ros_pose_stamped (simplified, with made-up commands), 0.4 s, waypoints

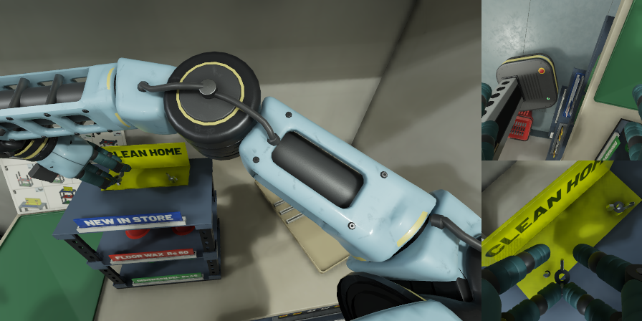R 528 15 1239, 17 -47 -87, -94 -35 1, 18, tips 19 -17 131, 19 17 131, -19 7 128, -19 -7 128. L 333 402 1121, -1 -9 -100, 99 -17 0, 112, tips 19 66 131, 19 -66 131, -19 -66 131, -19 66 131. Base. Head -32 44. Camera 124 -39 1576, 61 -38 -70, -53 -85 0
right_pose: {position: {x: 0.5276, y: 0.0150, z: 1.2389}, orientation: {x: 0.795, y: -0.549, z: 0.210, w: 0.151}}
right_gripper: {position: 0.0178}
right_thumb: {thumb_x: 0.0188, thumb_y: -0.0169, thumb_z: 0.1312}
right_index: {index_x: 0.0186, index_y: 0.0171, index_z: 0.1313}
right_middle: {middle_x: -0.0186, middle_y: 0.0073, middle_z: 0.1284}
right_ring: {ring_x: -0.0186, ring_y: -0.0068, ring_z: 0.1285}
left_pose: {position: {x: 0.3327, y: 0.4024, z: 1.1205}, orientation: {x: 0.764, y: 0.644, z: -0.034, w: 0.029}}
left_gripper: {position: 0.1117}
left_thumb: {thumb_x: 0.0188, thumb_y: 0.0664, thumb_z: 0.1309}
left_index: {index_x: 0.0186, index_y: -0.0659, index_z: 0.1307}
left_middle: {middle_x: -0.0186, middle_y: -0.0660, middle_z: 0.1309}
left_ring: {ring_x: -0.0186, ring_y: 0.0657, ring_z: 0.1308}
base: {forward: 0.0000, left: 0.0000, turn_left: 0.000}
head: {pan: -0.557, tilt: 0.770}

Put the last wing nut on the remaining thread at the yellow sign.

right_pose: {position: {x: 0.5287, y: 0.0184, z: 1.2363}, orientation: {x: 0.798, y: -0.546, z: 0.211, w: 0.146}}
right_gripper: {position: 0.0176}
right_thumb: {thumb_x: 0.0182, thumb_y: -0.0162, thumb_z: 0.1312}
right_middle: {middle_x: -0.0186, middle_y: -0.0037, middle_z: 0.1226}
right_ring: {ring_x: -0.0186, ring_y: 0.0042, ring_z: 0.1227}
left_pose: {position: {x: 0.3325, y: 0.4018, z: 1.1207}, orientation: {x: 0.764, y: 0.644, z: -0.034, w: 0.029}}
left_thumb: {thumb_x: 0.0188, thumb_y: 0.0662, thumb_z: 0.1310}
left_index: {index_x: 0.0186, index_y: -0.0660, index_z: 0.1306}
left_middle: {middle_x: -0.0186, middle_y: -0.0669, middle_z: 0.1313}
left_ring: {ring_x: -0.0186, ring_y: 0.0658, ring_z: 0.1307}
base: {forward: 0.0000, left: -0.0001, turn_left: 0.000}
